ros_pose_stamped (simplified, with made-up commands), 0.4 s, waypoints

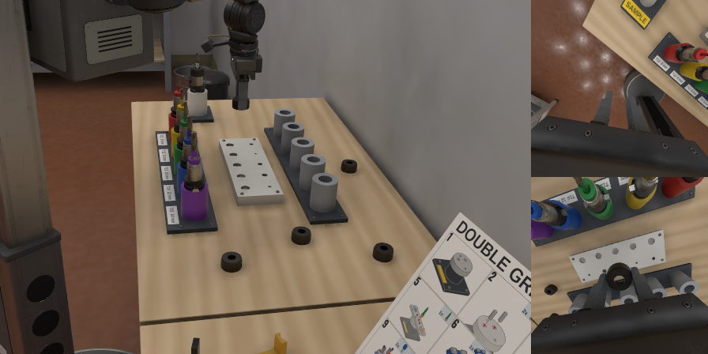R 454 -94 196, 0 0 -100, 62 79 0, 41. L 380 335 262, 0 0 -100, -20 -98 0, 25. Base. Camera -553 -1063 738, 67 58 -47, 68 -73 6
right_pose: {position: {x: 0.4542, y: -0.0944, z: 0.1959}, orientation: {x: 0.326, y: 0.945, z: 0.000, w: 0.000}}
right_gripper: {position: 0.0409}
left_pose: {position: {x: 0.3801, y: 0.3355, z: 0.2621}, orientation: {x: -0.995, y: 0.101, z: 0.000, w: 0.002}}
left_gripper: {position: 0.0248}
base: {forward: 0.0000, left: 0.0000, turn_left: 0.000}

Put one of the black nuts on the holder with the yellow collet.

right_pose: {position: {x: 0.3987, y: 0.0476, z: 0.2237}, orientation: {x: 0.078, y: 0.997, z: 0.001, w: -0.001}}
right_gripper: {position: 0.0015}
left_pose: {position: {x: 0.3802, y: 0.3360, z: 0.2620}, orientation: {x: -0.995, y: 0.101, z: 0.000, w: 0.002}}
